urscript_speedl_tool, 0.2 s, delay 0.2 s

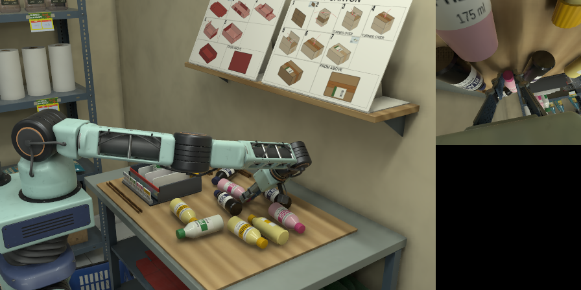R 96 683 1394, -43 71 56, -79 1 -61, 25. Base. Camera 726, 0 34 94, 100 1 0

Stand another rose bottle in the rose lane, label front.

speedl(in_tool([-0.150, 0.141, -0.124, -0.01, 0.25, -0.04]), a=5)
rq_move(255)
set_base([0.000, 0.000, 0.00])
